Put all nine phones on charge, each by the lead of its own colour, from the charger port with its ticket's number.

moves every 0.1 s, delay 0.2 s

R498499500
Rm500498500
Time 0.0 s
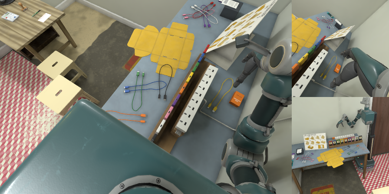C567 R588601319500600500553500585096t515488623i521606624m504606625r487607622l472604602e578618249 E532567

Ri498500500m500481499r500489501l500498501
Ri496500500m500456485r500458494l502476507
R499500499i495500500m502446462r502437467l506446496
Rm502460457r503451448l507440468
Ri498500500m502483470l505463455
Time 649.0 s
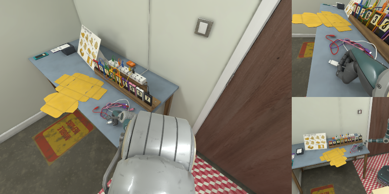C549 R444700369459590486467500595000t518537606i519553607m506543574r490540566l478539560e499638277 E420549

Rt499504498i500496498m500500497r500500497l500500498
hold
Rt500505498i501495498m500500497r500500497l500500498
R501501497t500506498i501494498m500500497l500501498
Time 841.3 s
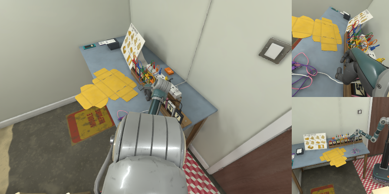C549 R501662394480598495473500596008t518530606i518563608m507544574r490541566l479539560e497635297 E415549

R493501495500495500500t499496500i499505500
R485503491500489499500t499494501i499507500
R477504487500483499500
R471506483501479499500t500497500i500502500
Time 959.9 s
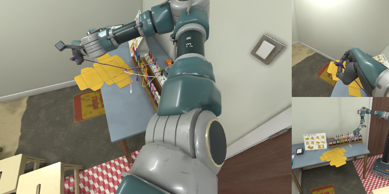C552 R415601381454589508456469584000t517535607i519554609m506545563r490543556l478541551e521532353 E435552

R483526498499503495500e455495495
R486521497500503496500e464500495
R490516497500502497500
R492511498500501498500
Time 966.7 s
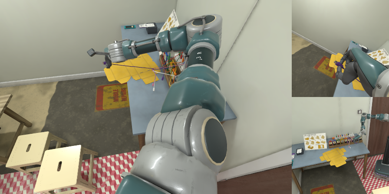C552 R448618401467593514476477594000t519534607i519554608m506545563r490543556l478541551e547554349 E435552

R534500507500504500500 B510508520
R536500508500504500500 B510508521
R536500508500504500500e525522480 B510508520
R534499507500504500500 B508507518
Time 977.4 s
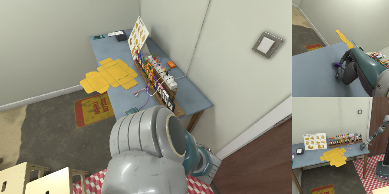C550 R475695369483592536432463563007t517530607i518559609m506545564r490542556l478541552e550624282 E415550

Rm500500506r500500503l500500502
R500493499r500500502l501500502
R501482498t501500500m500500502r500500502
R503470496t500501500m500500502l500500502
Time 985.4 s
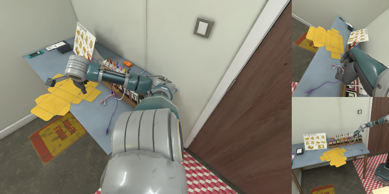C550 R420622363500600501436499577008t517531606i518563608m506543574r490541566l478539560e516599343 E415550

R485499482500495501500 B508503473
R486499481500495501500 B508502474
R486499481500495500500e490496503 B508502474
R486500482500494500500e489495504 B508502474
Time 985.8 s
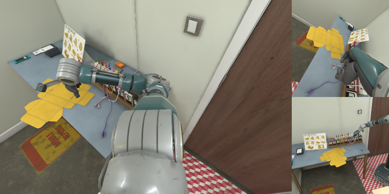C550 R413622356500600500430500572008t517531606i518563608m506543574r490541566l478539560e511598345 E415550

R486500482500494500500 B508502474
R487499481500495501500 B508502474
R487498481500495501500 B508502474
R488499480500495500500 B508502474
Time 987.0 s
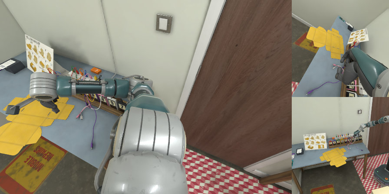C550 R398622334500600501416500555008t517531606i518563608m506543574r490541566l478539560e494600343 E415550

R492499481500495501500 B507502476
R493500481500495500500 B507502477
R493499481500495500500 B507502478
R493499482500496500500 B507502479
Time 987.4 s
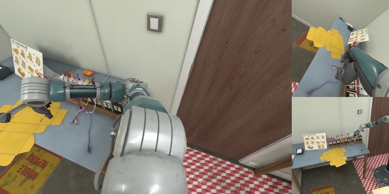C550 R394622326500600500412500548008t517531606i518563608m506543574r490541566l478539560e490602341 E415550

R494499482500496500500 B507502479
R495499482500496500500 B506501480
R495499483500496500500 B506501480
R495499483500496501500 B506501481
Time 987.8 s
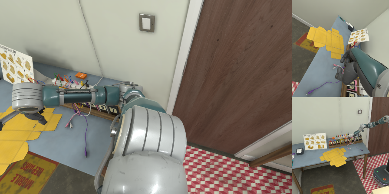C550 R391622319500600500410500543008t517531606i518563608m506543574r490541566l478539560e485604339 E415550

R495499484500496501500 B506502481
R496499483500496500500 B505502482
R497499484500497500500 B505502483
R497499485500497500500 B505502483
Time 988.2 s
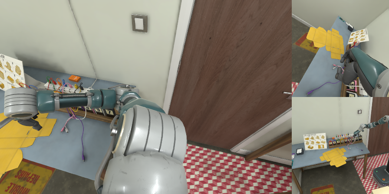C550 R388622313499600500407500537008t517531606i518563608m506543574r490541566l478539560e482605336 E415550

R497500486500497500500 B505501484
R497499487500497500500 B505501485
R498499488500497500500 B504501486
R498499488500497500500 B504501487
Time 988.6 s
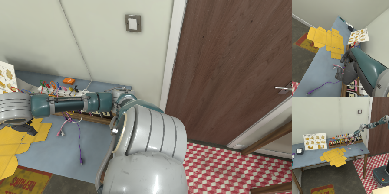C550 R387622307500600500406500533008t517531606i518563608m506543574r490541566l478539560e478606334 E415550

R499499487500497500500 B504501488
R499499488 B504501488
R498500490500498500500 B503501489
R499500491500498500500 B503501490
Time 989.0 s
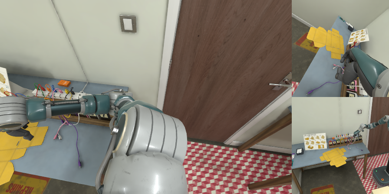C550 R386622303500600500405500530008t517531606i518563608m506543574r490541566l478539560e476607333 E415550

R500499491500498500500 B503501491
R500499492500498501500 B502501492
R499499493 B502501493
R500499494500499500500 B502501494
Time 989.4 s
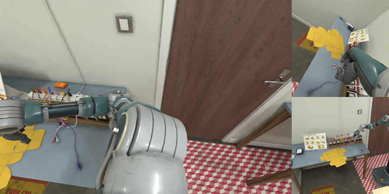C550 R385622299500600500404500527008t517531606i518563608m506543574r490541566l478539560e475608331 E415550

R500499494500499500500 B502500494
R500500495 B501500495
R501499496500499500500
R501499497 B501500498
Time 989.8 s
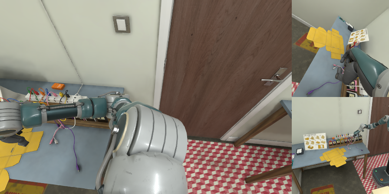C550 R385622297500600500403500525008t517531606i518563608m506543574r490541566l478539560e474608330 E415550

R501499497
hold
hold
R501499498
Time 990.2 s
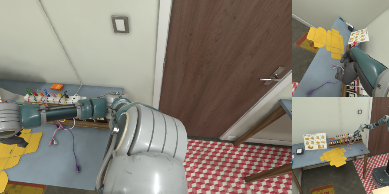C550 R385622296500600500403500525008t517531606i518563608m506543574r490541566l478539560e473608330 E415550

hold
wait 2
R501501499
R501505499e501506501
R501512499e500513501
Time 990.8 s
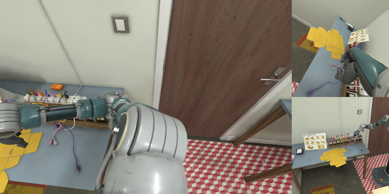C550 R384622296500600500403500525008t517531606i518563608m506543574r490541566l478539560e473608330 E415550

R501518499e500520501
R501523499e501523500
R501528498e503524500
R501526498e503523500
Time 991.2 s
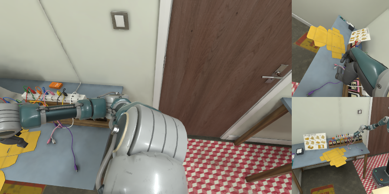C550 R385622296500600500403500525008t517531606i518563608m506543574r490541566l478539560e473608330 E415550

R501522499e501521501
R501520499e500521501
R501520499e500522501
R501522499e501523500
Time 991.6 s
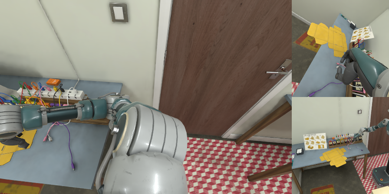C550 R384624296500600500403500525008t517531606i518563608m506543574r490541566l478539560e474609330 E415550

R501521499e501522500
R501520499e501521500
R501520499e500520501
R501521498e500521501
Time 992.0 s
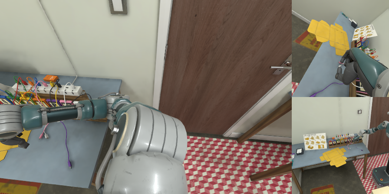C550 R384624296500600500403500525008t517531606i518563608m506543574r490541566l478539560e474608330 E415550

R501521499e500522501
R501519499e499522500
R501514499e498519501
R501507498e498511501
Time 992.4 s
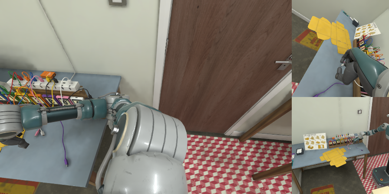C550 R385623296500600500403500525008t517531606i518563608m506543574r490541566l478539560e474609330 E415550

R501501499
hold
R501500499
hold
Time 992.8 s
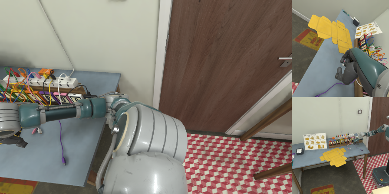C550 R385622296500600500403500525008t517531606i518563608m506543574r490541566l478539560e473608330 E415550

hold
E510499
E534497
E568494
E601491
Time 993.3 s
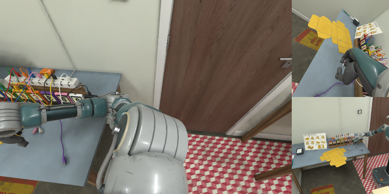C550 R387622301500600500404500528008t517531606i518563608m506543574r490541566l478539560e477608331 E417550

E622490
E625490
E610491
E579493
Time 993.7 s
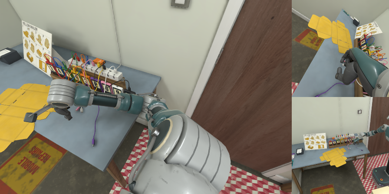C548 R428623344500600500426500567008t517531606i518563608m506543574r490541566l478539560e522609332 E443548

hold
hold
hold
hold
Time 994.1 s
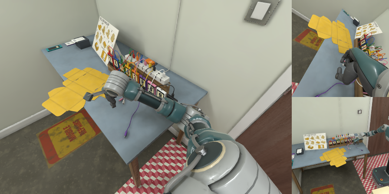C546 R461623359499600500446500584008t517531606i518563608m506543574r490541566l478539560e548609323 E458546

hold
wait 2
R502503508495500501500t500501500i500498499
R505508519491500501500t501505499i501495498m500500498r500500499l501500498
R508513531489500501500t500502499i500498499m500501500r500499500l501500500
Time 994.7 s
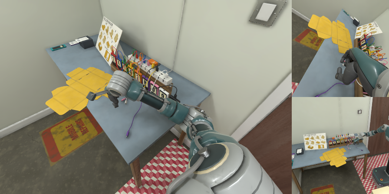C546 R462623360500600500447500585008t517531606i518563608m506543574r490541566l478539560e549609323 E459546

R510517538489499501500t500500501i500501501m500500501
R512519545489499501500t500498501m500500501
R513521549490499501500
R513521549490499501500
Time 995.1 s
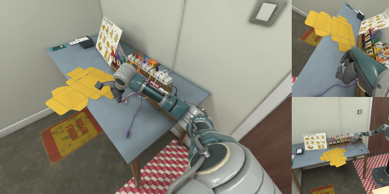C546 R465629373498598483446514583005t517533606i518562607m506543574r490540566l479539560e547607325 E459546

R512521545490499501500
R509524534491498500500
R506527523493498500500
R503526511496499500500
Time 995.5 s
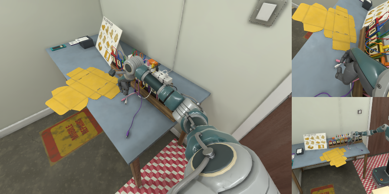C546 R469637391498595469445525579006t518532606i518562608m506543574r490540566l479539560e541603329 E459546

R502522503499500500500
R501513498
R500505498
hold
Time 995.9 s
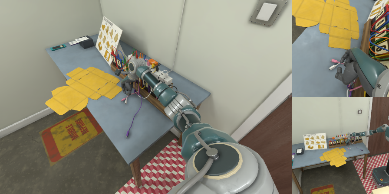C546 R471649397498592461443531576006t518532606i518562608m506543574r490540566l479539560e535602330 E459546

hold
hold
hold
R501498498
R501497498
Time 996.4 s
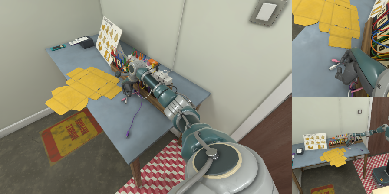C546 R471649397498592462443531576006t518532606i518562608m506543574r490540566l479539560e534602330 E459546

hold
hold
hold
R497502498504498503500t500499500i500501500
R493506497508495506500
